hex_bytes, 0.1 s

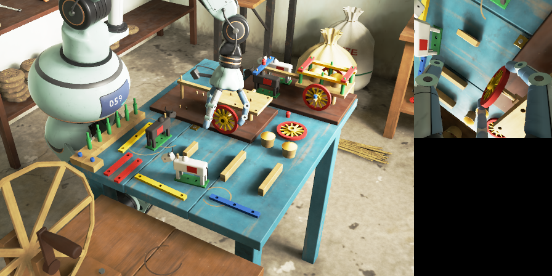R 34 767 1170, -15 95 -26, 49 30 82, 114, tips 0 -83 147, 50 25 147, -50 25 147. Base. Camera 849, 0 58 81, 100 1 0

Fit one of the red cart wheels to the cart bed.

8057AB7928008008004EC800800800800800800800800800800800800
